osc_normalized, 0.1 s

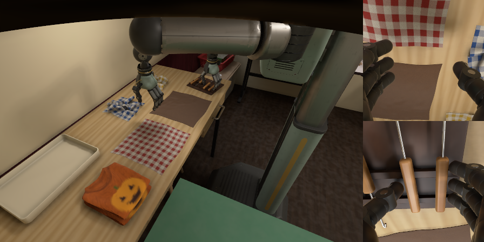R 402 -247 813, 0 -1 -100, -98 19 0, 55, tips 0 -34 144, 23 39 147, 0 39 147, -23 39 147. L 555 205 916, 1 0 -100, 100 -1 1, 74, tips 0 47 145, 23 -45 147, 0 -45 147, -23 -45 147. Base. Camera 92 842 1446, 32 -70 -64, -91 -42 1

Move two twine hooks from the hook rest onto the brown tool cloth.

[0.007, -0.001, -0.002, 0.000, 0.000, 0.000, 0.30, 0.000, 0.006, -0.002, 0.000, 0.000, 0.000, 0.000, 0.000, 0.000, 0.000, 0.000, 0.000, 0.000, 0.000, 0.000, 0.000, 0.000, 0.000, -0.19, 0.000, 0.000, 0.000, 0.000, 0.000, 0.000, 0.000, 0.000, 0.000, 0.000, 0.000, 0.000, 0.000, 0.000, 0.000]
